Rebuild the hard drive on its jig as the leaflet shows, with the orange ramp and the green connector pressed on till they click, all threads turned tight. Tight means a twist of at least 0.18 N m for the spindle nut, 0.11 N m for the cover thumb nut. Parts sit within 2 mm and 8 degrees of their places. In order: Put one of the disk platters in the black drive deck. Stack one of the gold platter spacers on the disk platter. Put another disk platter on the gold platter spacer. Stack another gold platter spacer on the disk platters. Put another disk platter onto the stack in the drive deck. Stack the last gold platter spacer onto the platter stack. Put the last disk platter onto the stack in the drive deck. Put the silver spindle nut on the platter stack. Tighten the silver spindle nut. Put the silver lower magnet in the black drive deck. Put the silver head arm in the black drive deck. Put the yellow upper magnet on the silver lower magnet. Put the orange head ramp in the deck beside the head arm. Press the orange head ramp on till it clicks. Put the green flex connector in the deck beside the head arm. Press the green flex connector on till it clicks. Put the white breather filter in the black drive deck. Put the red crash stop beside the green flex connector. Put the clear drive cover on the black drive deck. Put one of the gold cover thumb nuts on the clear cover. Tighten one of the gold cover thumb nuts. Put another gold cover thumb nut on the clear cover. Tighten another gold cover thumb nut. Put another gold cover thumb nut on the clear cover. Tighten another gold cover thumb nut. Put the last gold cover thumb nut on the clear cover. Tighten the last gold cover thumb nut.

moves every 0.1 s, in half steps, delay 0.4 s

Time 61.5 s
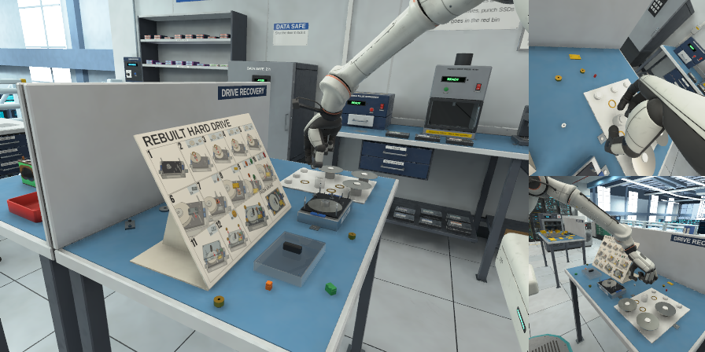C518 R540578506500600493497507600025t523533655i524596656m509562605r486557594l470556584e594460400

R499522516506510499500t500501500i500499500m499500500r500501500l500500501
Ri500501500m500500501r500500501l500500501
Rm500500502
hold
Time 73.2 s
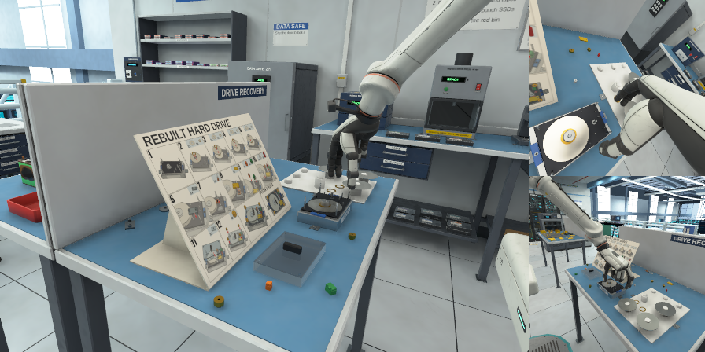C518 R559573473502600493486507599107t521502677i533631678m509631678r486557594l470556584e609441376

R523504524503482502500i500500499
R523502524503482502500
R523502524503482502500t500498500i500498500
R523504524503482502500
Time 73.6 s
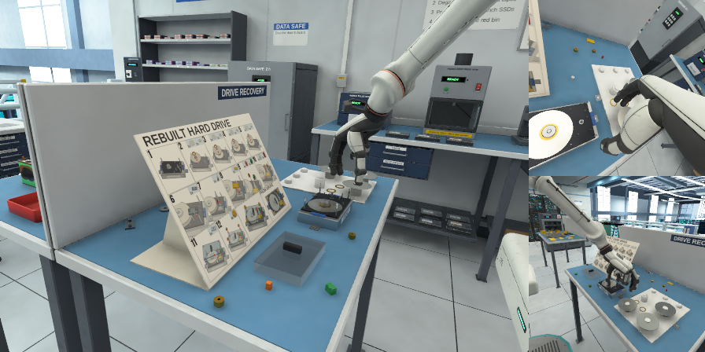C518 R565574481503600493467508594098t521509677i533629678m509628678r486557593l470555584e611443382

R523506524503480502500
R523506524503480502500
R523508524503480502500
R523508524505480503500
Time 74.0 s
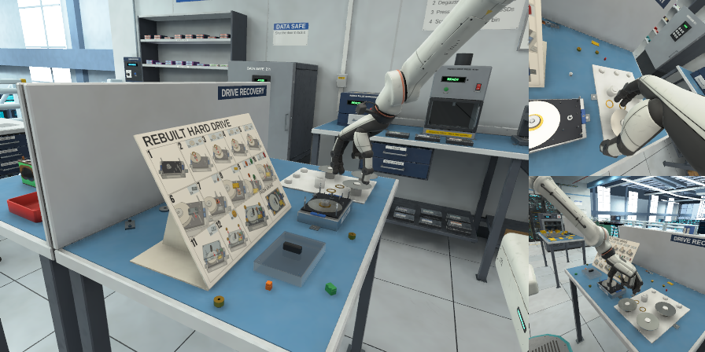C518 R569575486503600495456506590103t521504676i533629678m509629678r486557594l469555585e613444385

R526508523506478506500
R526510526506478506500
R519508519505486503500
R507502507502494501500
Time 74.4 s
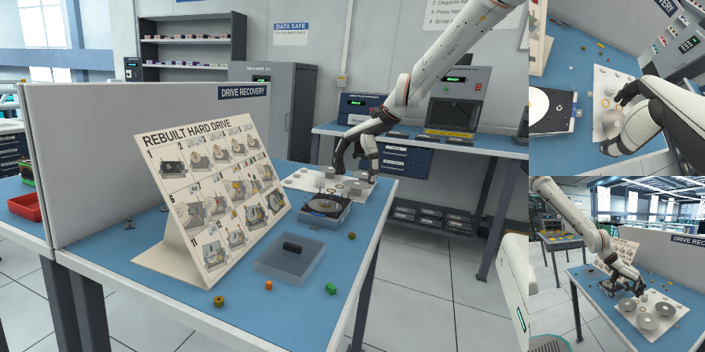C518 R573577492502600497443504582103t521504676i533628678m509629678r486557594l469555585e615447390

hold
hold
hold
hold
